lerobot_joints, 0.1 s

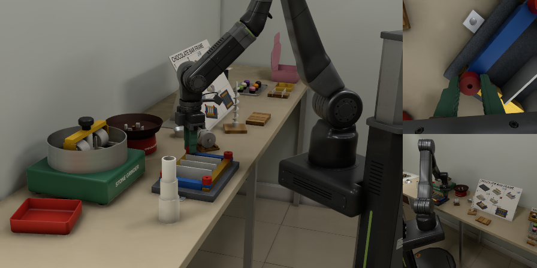R joints -65 36 98 0 46 168, 305 369 56, 0 0 -100, -97 23 0, 25. Torso joints 408. Base. Camera -958 1313 639, 75 -58 -32, -61 -79 1
{"j1.pos": -64.8, "j2.pos": 35.8, "j3.pos": 98.1, "j4.pos": 0.1, "j5.pos": 45.8, "j6.pos": 167.9, "grip.pos": 23, "t1.pos": 407.7, "forward.pos": 0.0, "left.pos": 0.0, "turn_left.pos": 0.0}

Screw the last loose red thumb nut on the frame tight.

{"j1.pos": -64.8, "j2.pos": 35.7, "j3.pos": 98.2, "j4.pos": 0.2, "j5.pos": 45.9, "j6.pos": 168.0, "grip.pos": 35, "t1.pos": 407.6, "forward.pos": 0.0, "left.pos": 0.1, "turn_left.pos": 0.0}
